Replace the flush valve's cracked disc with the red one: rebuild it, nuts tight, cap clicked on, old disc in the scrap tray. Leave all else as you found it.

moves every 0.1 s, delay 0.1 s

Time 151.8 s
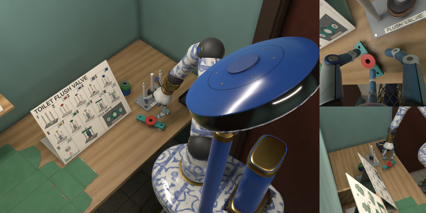C552 R493847528458591505590542490066t500459646i535520647m464520647e549722491

R508496517506511527500
R508496517507513526500
R508496518507515525500
R507497520508517522500
R507499522508520518500
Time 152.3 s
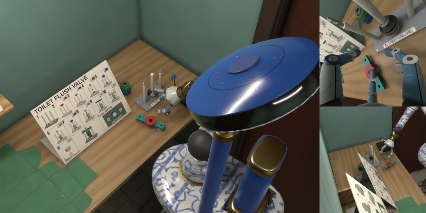C552 R497845537426563525560578480066t500459646i535520647m464520647e595752487

R507501523508522514500
R504505522506523510500e520582474
R500508520504522506500
R496509515502514503500
R495509509501506501500
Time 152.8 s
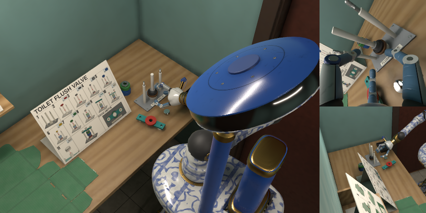C552 R500846549430543558533590472066t500459646i535520647m464520647e611792475

R496506504
hold
hold
hold
Rt500510500i501500500
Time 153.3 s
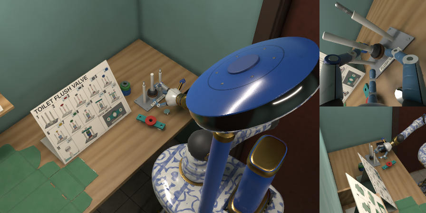C552 R499848552433542562531591471066t500459646i535520647m464520647e609799475

Rt500516504
Rt500526496
Rt500535483
Rt500537474
Rt500529476
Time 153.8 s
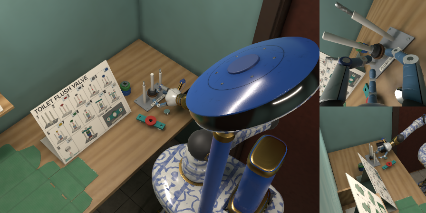C552 R499848552433542562531591472042t500496637i536520647m464520647e609799475

Rt500522480
Rt500517482
Rt500509484
Rt500504490
Rt500501494
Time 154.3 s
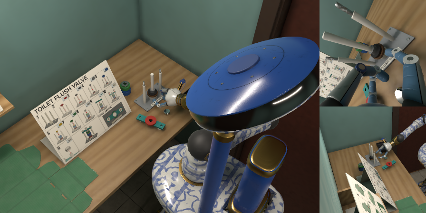C552 R499848552433542562531591472057t500528605i536520647m464520647e609799475

Rt500500496
R499500501t500499499
R494504508t500498499
R488507515t500499499
R485507517t500500498
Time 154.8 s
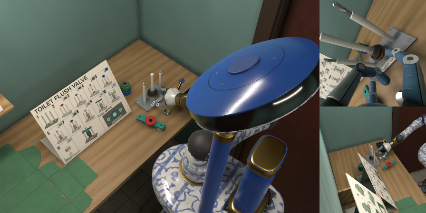C552 R497850554433542561531591472057t500527600i536520647m464520647e608800477

R486505515t500500498
R488503512
R489501510
R493500506
Rt500501501
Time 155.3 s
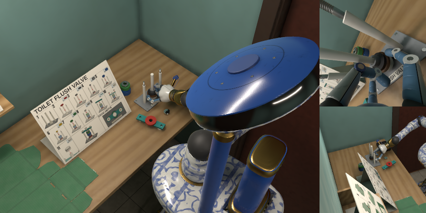C552 R490852561433542561531591472057t500527598i536520647m464520647e601802485

Rt500501502
Rt500501502
Rt500501502i493496500m508496499
Rt500501502m508496500
Rt500500502i493496500m508496500
Ri493497500m507497500
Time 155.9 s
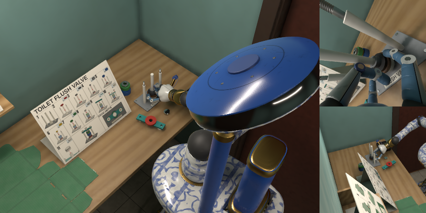C552 R490852561433542562531591471050t500529602i531517647m469517647e601802485

Ri492498499m509497499
Ri490498499m510497498
R500500501i489498498m512498497
Ri488499497m513498497
Ri486499497m514499497
hold
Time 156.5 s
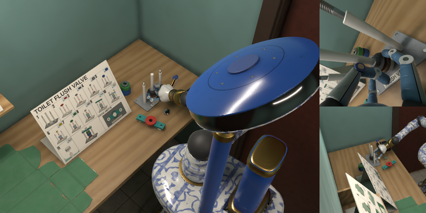C552 R490852561433542562531591471048t500528602i530516648m471516648e601802485

hold
hold
hold
R499488500
R499475500500500499500
R500464500
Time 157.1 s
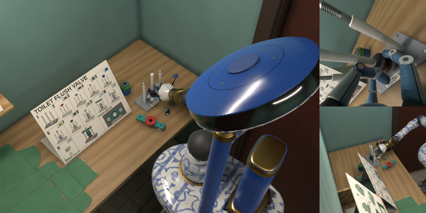C552 R490848561433542562531591471048t500528602i529517648m471517648e601801485

R500458500
R499455500
R499455500
R500456500
R500458500
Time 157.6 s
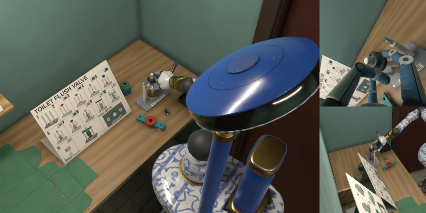C552 R490826561434542562531591471048t500528602i529517648m471517648e602780488

R500464500
R500472498
R506485491
R513498483500499500500
R517511478500498500500
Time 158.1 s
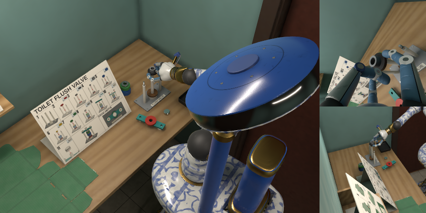C552 R492812558434542562531591472048t500528602i529517648m471516648e602763484

R518521476500498500500
R517527477500497500500
R517529478500497501500
R516530479500497500500
R515531479499497500500
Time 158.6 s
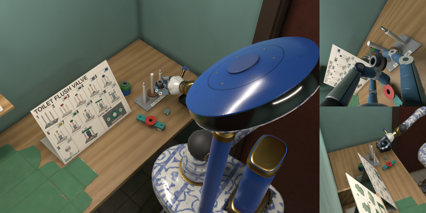C552 R501824546431542559532591473048t500528602i529517648m471516648e612773473

R514532481499497500500
R513533483500497500500
R511535486
R509536489499498500500
R506531493
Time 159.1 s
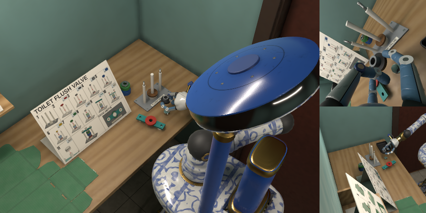C552 R508842537428542556533591475048t500528602i529517648m471516648e618787462

R503525496
R501514498
hold
hold
hold
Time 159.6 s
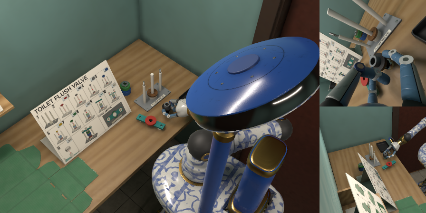C552 R509851535428542555533591474048t500528602i529517648m471516648e618795459

hold
R500508499501499501500
R500516498502499502500
R499517498
R500513499
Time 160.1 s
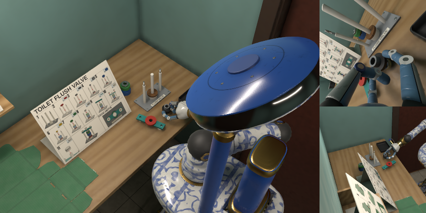C552 R509855535427540555532592476048t500528602i529517648m471516648e618799458

R500507500
hold
hold
hold
Ri508505500m492504500
hold
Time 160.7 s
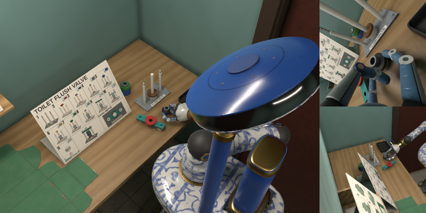C552 R509857535427540555532592476048t500528602i530517648m471516648e617802457

Ri508505500m492505500
Ri506503499m493504499
R500500500i502501499m497502499
Ri500500499m500501499
hold
Rm501500500
hold
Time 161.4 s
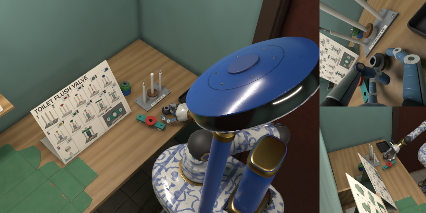C552 R509858535427540555532592476061t500528602i538522647m462522647e617802457

hold
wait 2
R502494498
R505489496
R507484495
R506481496
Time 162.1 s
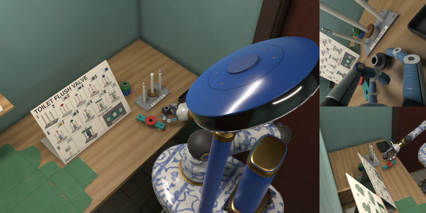C552 R510855534427540555532592476061t500528602i538522647m462522647e618800456

R502479504500502500500
R495479514500503500500
R486486527499504499500
R479496536499506499500
R477507535500506499500
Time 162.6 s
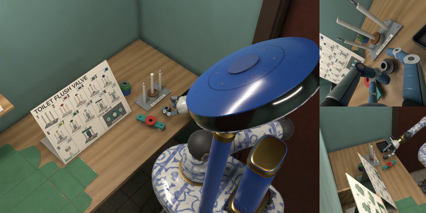C552 R509846539429541557532591474061t500528602i538522647m462522647e618793461

R480513529500505499500
R486513519
R491510509
R496506503
hold
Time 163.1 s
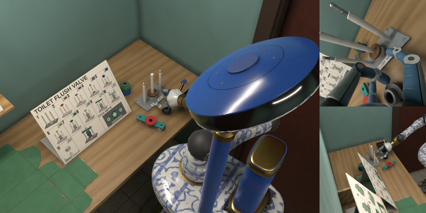C552 R500850552433542561531591472061t500528602i538522647m463522647e610801474

hold
R500500500
R498500501
R492503508
R485506514
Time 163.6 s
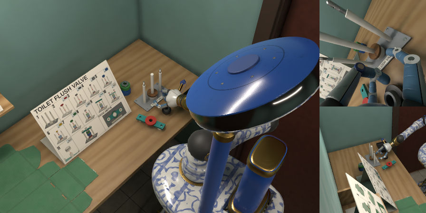C552 R499851552433542562531591472061t500528602i538522647m463522647e609802474

R481506516
R483504515
R486502513
R488502511
R493501507
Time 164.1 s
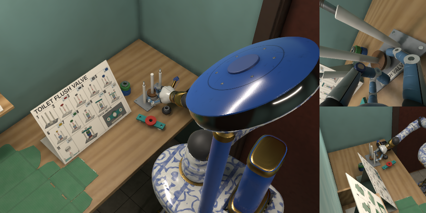C552 R491854560433542561531591472061t500528602i538522647m463522647e602805483

hold
R500499500
hold
Ri492496500m508495500
hold
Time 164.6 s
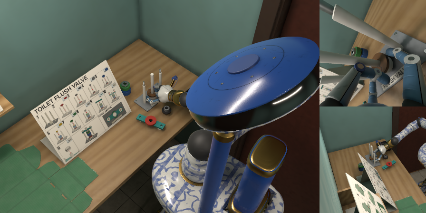C552 R490854561433542562531591472060t500528602i537522647m463522647e600805485

Ri493496500
Ri492495499m509496499
Ri490495499m511496498
Ri489496498m513497497
Ri487498497m513499497
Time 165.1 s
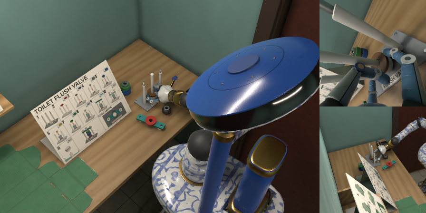C552 R490854561433542562531591472053t500528602i533517647m466517647e600805485

Ri486499497m514500497
Ri485501497m515501497
hold
hold
R500486499
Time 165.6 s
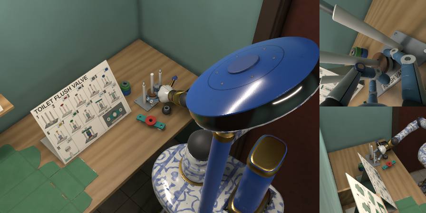C552 R490854561433542562531591472054t500528602i533518647m467520647e600805485

R500472499
R500461499
R500456500
R500453500
R500453500
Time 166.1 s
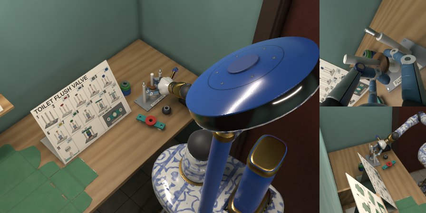C552 R490836561434542562531591472054t500528602i533519647m467520647e602792487

R500454500500500500500
R500456500
R500462499
R502470499
R514481500499500499500
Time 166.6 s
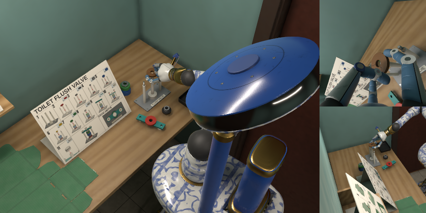C552 R490814561434542562531591472054t500528602i533519647m467520647e602769487

R527491501498500498500
R539504501497500497500
R546515501496500496500
R549522500496500496500
R548525500495501495500
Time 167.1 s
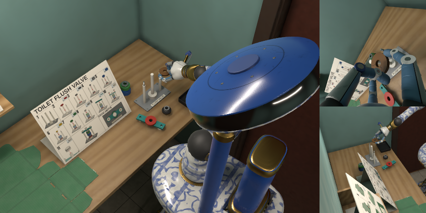C552 R507814561436548560535588467054t500528602i533519647m467520647e605754477

R546528501495501495500
R544530501494501494500
R542533501494500494500
R538535501495500495500
R534539501496501495500
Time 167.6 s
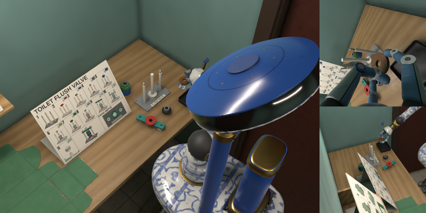C552 R531831561441559556542581460054t500528602i533519647m467520647e604746471

R528540500496501496500
R517535500497500497500
R507527500
R502515500
hold
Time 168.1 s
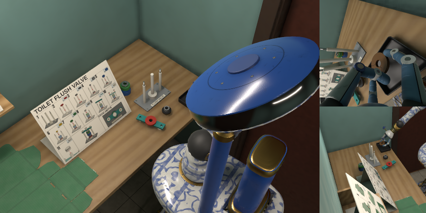C552 R541848561444564553546577456054t500528602i533519647m467520647e606753475

hold
hold
R500499500500500499500
R500500499
R498501498
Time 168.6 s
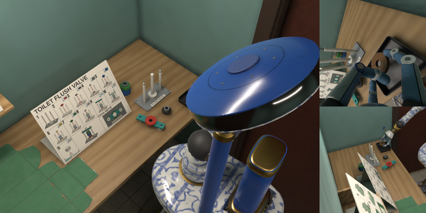C552 R541849561445564553547577456054t500528602i533519647m467520647e606754475

R496502498500501500500
R496509499
R498517499
R500519500
R501517500
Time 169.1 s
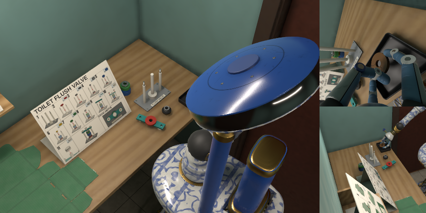C552 R540854561445564553546577455054t500528602i533519647m467520647e608759476

R500514500
R500511500
R500506500
R500503500
Ri489500498m509501499
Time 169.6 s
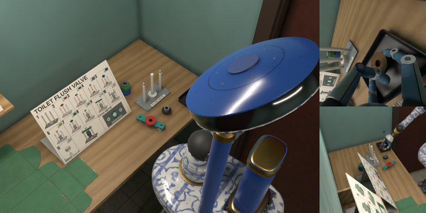C552 R540859561445564554546577456053t500528602i533518647m467518647e609765476

hold
Ri508504500m494503500
Ri508505500m492505500
Ri509506500m492506500
Ri509509501m492509501
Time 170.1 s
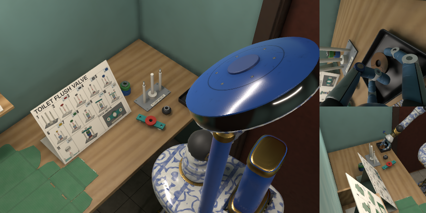C552 R540859561445564554546577456057t500528602i536518647m463518646e609765476

Ri508511501m492511501
Ri507512501m494512501
Ri506513500m495513500
Ri506513500m496513501
Ri505513500m497512501
hold
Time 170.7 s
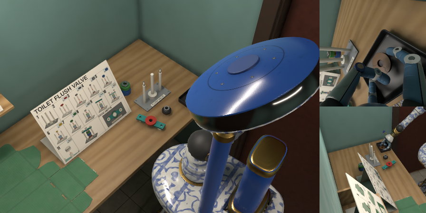C552 R540859561445564554546577456062t500528602i540521647m462521647e609765476

hold
R501493500
R501483500
R500482500i498494501m501494500
R498486499i496490500m502491499
R491484492500498501500i496492499
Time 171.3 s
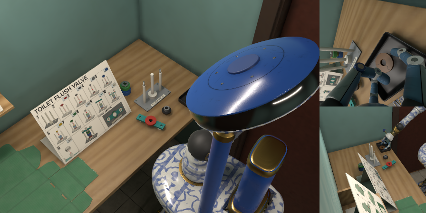C552 R540854561445564554546577455073t500528602i543531647m459530648e608760476

R481480484501496502500i498499499m501499499
R470481475503495503500m500501500
R462485469504494504500
R459489465504492505500
R458492464504491506500
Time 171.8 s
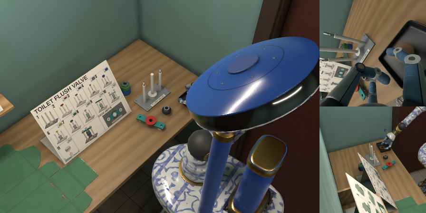C552 R528845551440560552546580461062t500528602i539522647m461522647e611759470

R457496464504491507500
R457498464504491507500
R457500464504491507500
R457503464504491506500
R458507466503492506500
